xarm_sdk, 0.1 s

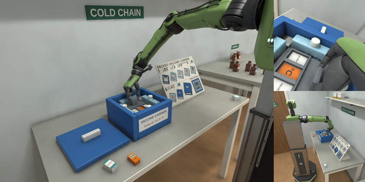R 307 -560 131, -4 25 -97, 99 16 -1, 21, tips 14 22 124, 14 70 125, 6 45 63, -10 43 56. Base. Camera 688 227 548, -42 -82 -39, -88 47 -4
arm.set_servo_cartesian([306.6, -559.8, 131.4, -179.7, -14.4, 99.0])
arm.set_gripper_position(183)
arm.move_thumb(13.9, 21.8, 124.3)
arm.move_index(14.3, 70.3, 125.3)
arm.move_middle(6.2, 44.8, 62.8)
arm.move_ring(-9.9, 43.0, 55.9)
base.move(0.0, 0.0, 0.0)

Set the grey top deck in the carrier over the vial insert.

arm.set_servo_cartesian([307.8, -561.1, 125.3, -179.7, -14.8, 99.3])
arm.set_gripper_position(47)
arm.move_thumb(18.9, 50.8, 115.3)
arm.move_index(19.2, 41.3, 115.4)
arm.move_middle(6.2, 44.8, 62.7)
arm.move_ring(-9.9, 43.1, 56.0)
